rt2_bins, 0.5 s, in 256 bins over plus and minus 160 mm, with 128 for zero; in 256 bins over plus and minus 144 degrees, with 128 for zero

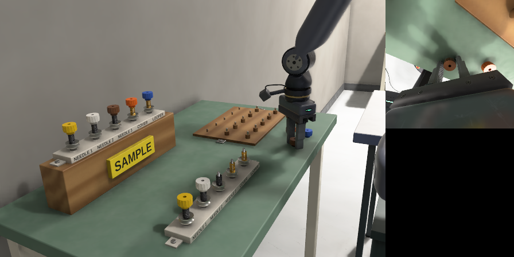R 381 -6 12, 0 0 -100, 73 -68 1, 33. Base. Camera 123 930 410, 50 -80 -35, -86 -51 -5

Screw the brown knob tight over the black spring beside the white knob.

0 128 128 128 128 128 128 210 128 128 128
